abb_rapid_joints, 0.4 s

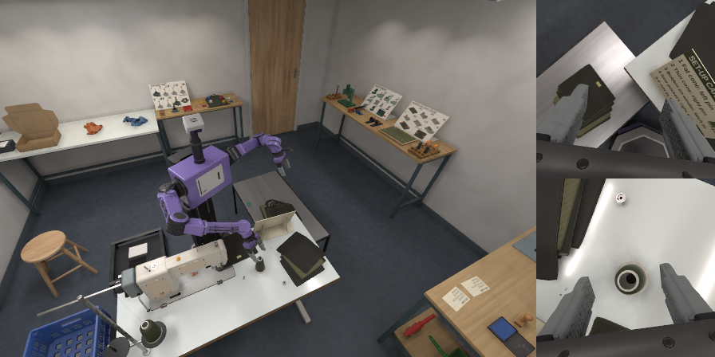R joints 105 27 57 97 56 59 55, 593 -84 156, 46 7 -88, 16 -99 0, 74. L joints 135 99 73 131 43 122 5, 407 402 374, 41 11 -91, 26 -96 0, 80. Torso joints 776. Base. Camera 1081 -617 1359, -47 59 -66, 77 64 1
T_ROB_R: MoveAbsJ [105.1,26.8,57.0,96.8,56.0,58.6,55.3], vmax, fine, tool0;
T_ROB_R: g_MoveTo 73.5;
T_ROB_L: MoveAbsJ [135.0,98.6,73.5,131.5,43.0,121.8,4.6], vmax, fine, tool0;
T_ROB_L: g_MoveTo 80.0;
Set_torso [775.7];
Set_base [0.0,0.0,0.0];

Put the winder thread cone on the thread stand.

T_ROB_R: MoveAbsJ [99.4,24.1,56.2,91.4,53.4,55.0,57.4], vmax, fine, tool0;
